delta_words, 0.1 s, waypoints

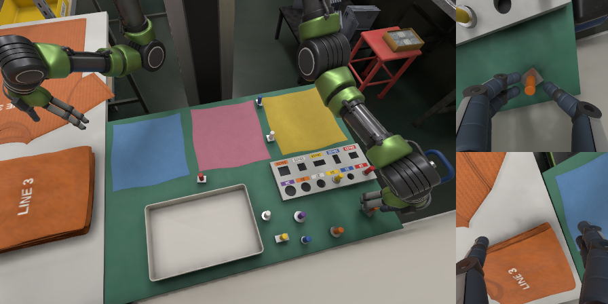R -502 558 395, 0 100 0, 99 0 -12, 126, tips 0 -75 146, 12 74 147, -12 74 147. L 430 657 161, -3 100 1, 99 3 -15, 33, tips 0 25 146, 12 -24 147, -12 -25 147. Base. Camera 707, 0 89 46, 100 0 0

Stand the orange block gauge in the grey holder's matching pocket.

R right 0 tipaway 0 L up 1 close 2t500498500i500502500m500502500 B500500500
